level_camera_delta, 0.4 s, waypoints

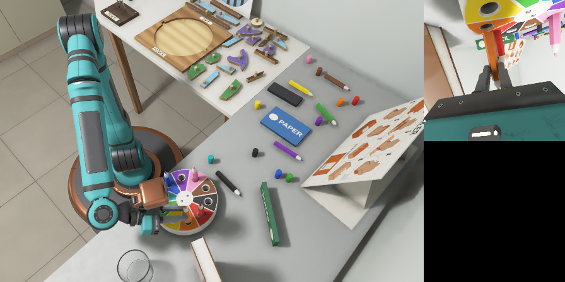R -92 902 330, 94 31 12, -12 0 99, 19. Base. Camera 1027, -1 84 54, 100 1 0

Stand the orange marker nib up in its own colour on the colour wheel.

R500505502500500500494 B500500500
